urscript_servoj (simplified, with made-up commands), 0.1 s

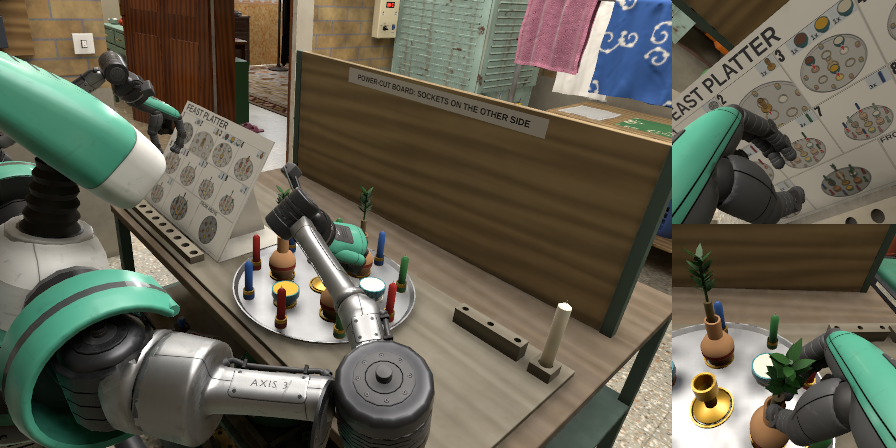R joints 111 57 -81 130 -123 79 -70, 524 -92 144, 25 43 -87, 91 -42 5, 9, tips 15 33 124, 24 57 125, 7 57 125, -10 41 65, -22 39 59. L joints 116 96 -69 111 87 -88 20, 449 459 210, -1 1 -100, -99 -12 1, 25, tips 15 -27 124, 23 -67 126, 7 -67 125, -10 -40 66, -22 -39 60. Torso joints 154. Base. Camera -29 -672 620, 61 65 -45, 75 -65 7
right: servoj([1.9296, 0.9901, -1.4176, 2.2766, -2.1484, 1.3864, -1.2184])
right: rq_move(231)
right: set_thumb([0.015, 0.033, 0.124])
right: set_index([0.024, 0.057, 0.125])
right: set_middle([0.007, 0.057, 0.125])
right: set_ring([-0.010, 0.041, 0.065])
right: set_little([-0.022, 0.039, 0.059])
left: servoj([2.0321, 1.6826, -1.2038, 1.9292, 1.5225, -1.5283, 0.3505])
left: rq_move(188)
left: set_thumb([0.015, -0.027, 0.124])
left: set_index([0.023, -0.067, 0.126])
left: set_middle([0.007, -0.067, 0.125])
left: set_ring([-0.010, -0.040, 0.066])
left: set_little([-0.022, -0.039, 0.060])
set_torso([0.154])
set_base([0.000, 0.000, 0.0000])

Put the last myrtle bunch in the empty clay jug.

right: servoj([1.9297, 0.9910, -1.4174, 2.2768, -2.1478, 1.3860, -1.2191])
right: rq_move(248)
right: set_thumb([0.015, 0.035, 0.124])
right: set_index([0.024, 0.052, 0.125])
right: set_middle([0.007, 0.053, 0.125])
right: set_ring([-0.010, 0.041, 0.066])
left: rq_move(187)
left: set_index([0.024, -0.067, 0.126])
left: set_middle([0.007, -0.067, 0.126])
left: set_little([-0.021, -0.039, 0.059])
set_base([0.000, 0.000, -0.0001])
